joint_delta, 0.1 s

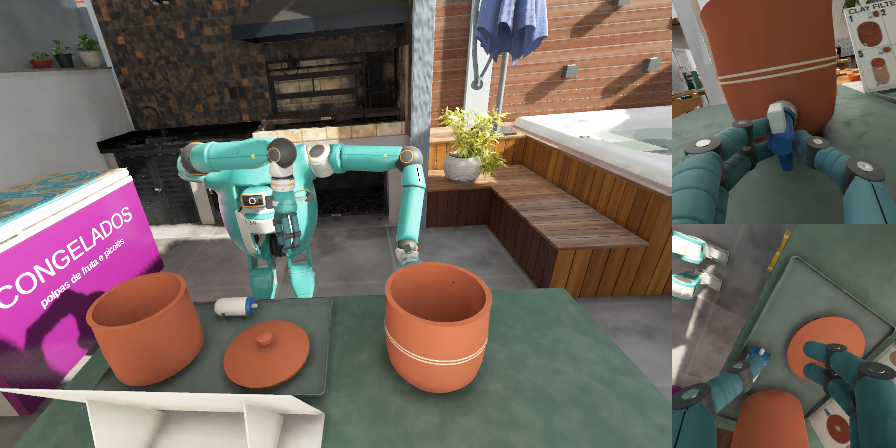R joints 125 9 -81 47 103 -97 36, 500 128 222, 10 -10 -99, 88 48 4, 35, tips 0 -27 146, 12 26 147, -12 26 147. L joints 72 87 -113 98 113 59 64, 561 469 61, 100 -9 -2, -10 -97 -22, 13, tips 0 15 145, 12 -16 146, -12 -14 146. Torso joints 466. Base. Camera 1265 258 639, -90 1 -44, 5 100 -8

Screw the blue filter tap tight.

R496556500579494509588499t500500500i500499500m500500500 L501499501500502499493487t500500500i500499500m500499500
